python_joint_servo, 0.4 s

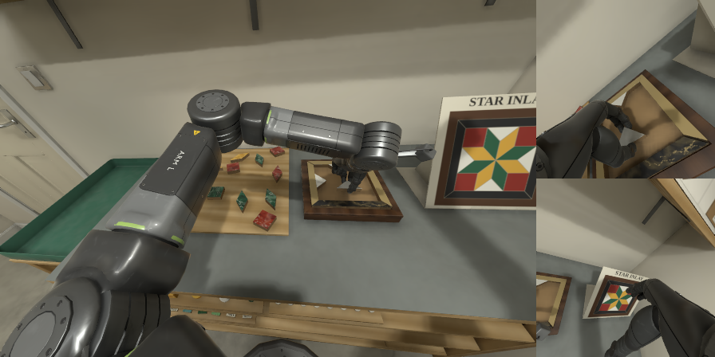R joints 133 18 -83 57 -95 95 -141, 600 -117 1228, 0 0 -100, 100 0 0, 96, tips 15 -12 123, 21 106 124, 4 106 125, -13 107 122, -28 104 102. L joints 113 25 -104 98 66 -89 103, 568 107 908, 0 0 -100, -87 -50 0, 23, tips 15 -28 124, 24 -66 125, 7 -67 125, -10 -43 56, -22 -42 50. Torso joints 199. Base. Head 36 35. Camera 136 52 1290, 58 48 -66, 58 -81 -8
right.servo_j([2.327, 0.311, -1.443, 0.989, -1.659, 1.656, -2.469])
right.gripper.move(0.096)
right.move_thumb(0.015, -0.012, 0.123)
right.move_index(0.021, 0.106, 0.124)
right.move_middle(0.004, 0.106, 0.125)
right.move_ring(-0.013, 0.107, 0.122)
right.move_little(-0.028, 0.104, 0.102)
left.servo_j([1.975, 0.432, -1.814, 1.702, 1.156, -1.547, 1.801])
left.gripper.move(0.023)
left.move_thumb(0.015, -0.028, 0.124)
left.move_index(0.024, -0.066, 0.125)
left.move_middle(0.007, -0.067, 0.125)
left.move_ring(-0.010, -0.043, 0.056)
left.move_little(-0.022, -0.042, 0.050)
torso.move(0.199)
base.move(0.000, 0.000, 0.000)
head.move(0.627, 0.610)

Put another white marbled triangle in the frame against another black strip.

left.servo_j([1.971, 0.435, -1.816, 1.704, 1.152, -1.547, 1.806])
left.gripper.move(0.009)
left.move_thumb(0.016, -0.039, 0.122)
left.move_index(0.023, -0.061, 0.123)
left.move_middle(0.006, -0.061, 0.123)
left.move_little(-0.021, -0.041, 0.051)
